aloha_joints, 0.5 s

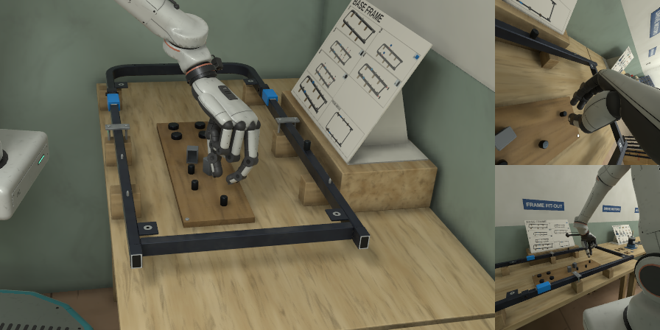R joints -9 14 115 -69 47 64, 622 -31 91, -9 -22 -97, 86 -50 3, 20, tips 22 46 176, 34 87 178, 9 87 178, -14 57 94, -30 56 84. Torso joints 430. Base. Camera 671 -1317 764, 0 89 -45, 100 3 6
[-0.159, 0.241, 2.011, -1.201, 0.824, 1.114, 0.15, 0.022, 0.046, 0.176, 0.034, 0.087, 0.178, 0.009, 0.087, 0.178, -0.014, 0.057, 0.094, -0.030, 0.056, 0.084, 0.430, 0.000, 0.000, 0.000]

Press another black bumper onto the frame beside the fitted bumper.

[-0.058, 0.151, 2.142, -1.127, 0.512, 1.286, 0.15, 0.022, 0.046, 0.176, 0.034, 0.087, 0.178, 0.008, 0.087, 0.178, -0.014, 0.057, 0.094, -0.030, 0.056, 0.084, 0.430, 0.000, 0.000, 0.000]
